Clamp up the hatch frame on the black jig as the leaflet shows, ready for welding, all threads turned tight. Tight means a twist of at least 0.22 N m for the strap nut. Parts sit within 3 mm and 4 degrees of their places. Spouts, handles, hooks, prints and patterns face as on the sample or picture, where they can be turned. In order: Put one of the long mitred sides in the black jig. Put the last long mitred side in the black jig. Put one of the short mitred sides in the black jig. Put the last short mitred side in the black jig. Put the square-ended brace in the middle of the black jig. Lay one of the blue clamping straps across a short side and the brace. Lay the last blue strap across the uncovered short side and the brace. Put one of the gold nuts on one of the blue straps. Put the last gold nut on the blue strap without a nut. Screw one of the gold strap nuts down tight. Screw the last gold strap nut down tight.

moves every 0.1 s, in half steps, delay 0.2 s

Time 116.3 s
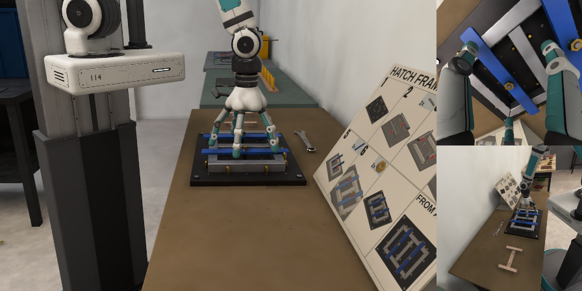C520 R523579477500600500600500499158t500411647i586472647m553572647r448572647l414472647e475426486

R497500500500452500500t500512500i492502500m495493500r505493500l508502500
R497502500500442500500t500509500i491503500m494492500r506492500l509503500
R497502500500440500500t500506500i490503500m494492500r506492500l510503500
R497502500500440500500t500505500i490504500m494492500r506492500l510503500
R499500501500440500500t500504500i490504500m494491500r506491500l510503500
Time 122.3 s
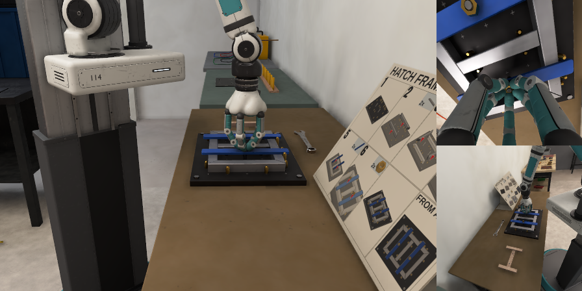C520 R522582477499600500516500401013t500485646i514496646m508511646r492511645l486496646e477428486

R499496501499604499500
R497496500499604499500i489503494r505490494l513501493
R497496500500604500500
R499496501500604500500
R499496501500602500500
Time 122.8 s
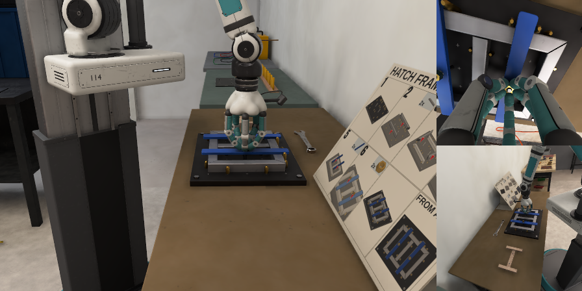C520 R522582477499600500427500432013t500485646i514496646m508511645r492511645l486496646e477428486

R497496500499576499500
R497496500499534499500
R497496500500508500500
Ri488502494r506491494
hold
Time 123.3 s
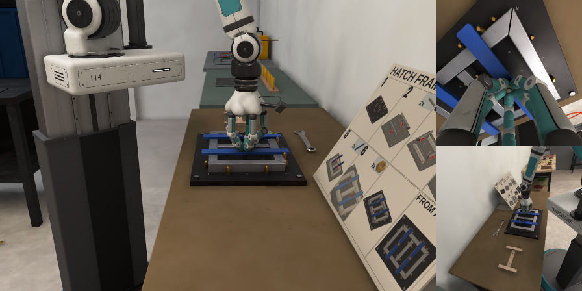C520 R522582477500600500400500498013t500485646i514496646m508511645r491511645l486495646e477428486

hold
hold
R497494500
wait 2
R497496500500496500500t500506497i491501495m496493496r504494496l509502495
R497496500500490500500t500502499i497500499m499498499r501498499l503501499
R497496500500480500500t500499500i501500500m500501500r500501500l499500500
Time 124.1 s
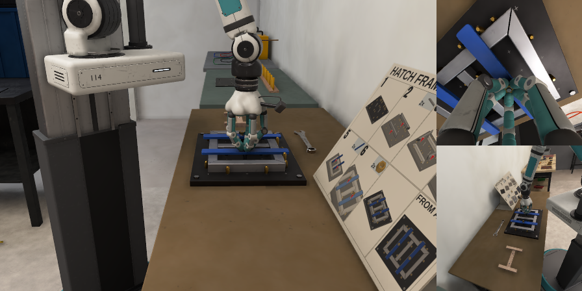C520 R522582477499600500400499498012t500484646i514495646m508511645r491511645l486495646e477428486

R497496500500464500500r500501500
R497496500501436499500i501500500m501501500r500501500
R497498500501410499500t500499500r499501500l499500500
R497498500500400500500t500497500i503498500m503502500r498503500l497499500
R499498501500398500500t500496500i504498500m503503500r498504500l496498500
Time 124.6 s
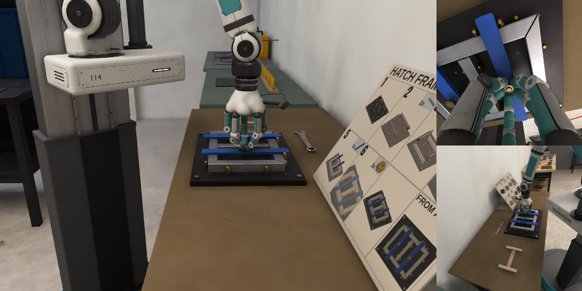C520 R522581477499600501408500460016t500483646i516495647m509513646r490512646l485495646e477428486

R499498501500398500500r498503500
R497498500500398500500t500498500i503499500m502503500r498503500l497499500
R497498500501398499500
R497498500501396499500m501502501r499502501
R497498500500396500500t500499500l499500500
